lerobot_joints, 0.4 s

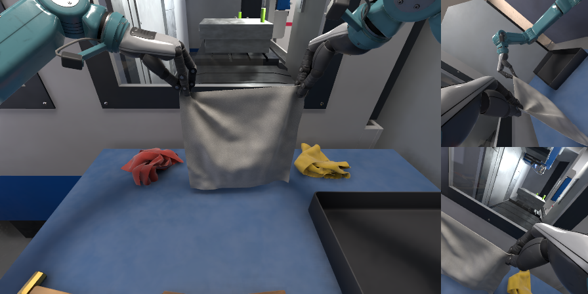R joints 112 40 -65 92 73 -82 55, 626 -171 315, 9 27 -96, 100 -1 10, 0, tips 16 40 125, 22 49 125, 4 44 124. L joints 108 28 -64 63 121 -72 -55, 625 76 314, 21 -36 -91, 1 93 -37, 0, tips 12 -46 125, 21 -50 126, 4 -52 125. Torso joints 199. Base. Head 0 36. Camera 204 0 468, 81 0 -58, 0 -100 0
{"right_j1.pos": 111.9, "right_j2.pos": 40.5, "right_j3.pos": -65.2, "right_j4.pos": 91.6, "right_j5.pos": 72.8, "right_j6.pos": -82.3, "right_j7.pos": 54.6, "right_grip.pos": 0, "right_thumb_x.pos": 15.6, "right_thumb_y.pos": 40.2, "right_thumb_z.pos": 124.7, "right_index_x.pos": 21.8, "right_index_y.pos": 49.2, "right_index_z.pos": 125.3, "right_middle_x.pos": 3.6, "right_middle_y.pos": 44.1, "right_middle_z.pos": 123.9, "left_j1.pos": 108.1, "left_j2.pos": 28.2, "left_j3.pos": -63.6, "left_j4.pos": 63.4, "left_j5.pos": 120.6, "left_j6.pos": -72.3, "left_j7.pos": -54.8, "left_grip.pos": 0, "left_thumb_x.pos": 12.2, "left_thumb_y.pos": -45.5, "left_thumb_z.pos": 124.6, "left_index_x.pos": 21.3, "left_index_y.pos": -50.1, "left_index_z.pos": 125.6, "left_middle_x.pos": 4.4, "left_middle_y.pos": -51.9, "left_middle_z.pos": 125.4, "t1.pos": 198.7, "forward.pos": 0.0, "left.pos": 0.0, "turn_left.pos": 0.0, "pan.pos": -0.1, "tilt.pos": 35.6}

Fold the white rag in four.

{"right_j1.pos": 112.0, "right_j2.pos": 39.4, "right_j3.pos": -65.5, "right_j4.pos": 89.7, "right_j5.pos": 72.4, "right_j6.pos": -82.2, "right_j7.pos": 53.4, "right_grip.pos": 0, "right_thumb_x.pos": 19.2, "right_thumb_y.pos": 71.4, "right_thumb_z.pos": 109.7, "right_index_x.pos": 18.2, "right_index_y.pos": 28.4, "right_index_z.pos": 115.1, "right_middle_x.pos": 5.2, "right_middle_y.pos": 36.1, "right_middle_z.pos": 119.4, "left_j1.pos": 108.9, "left_j2.pos": 26.1, "left_j3.pos": -63.4, "left_j4.pos": 59.6, "left_j5.pos": 120.2, "left_j6.pos": -75.1, "left_j7.pos": -60.0, "left_grip.pos": 0, "left_thumb_x.pos": 19.0, "left_thumb_y.pos": -77.7, "left_thumb_z.pos": 109.0, "left_index_x.pos": 18.0, "left_index_y.pos": -28.6, "left_index_z.pos": 115.1, "left_middle_x.pos": 4.9, "left_middle_y.pos": -40.9, "left_middle_z.pos": 119.8, "t1.pos": 198.7, "forward.pos": -0.1, "left.pos": 0.0, "turn_left.pos": 0.0, "pan.pos": -0.1, "tilt.pos": 35.6}
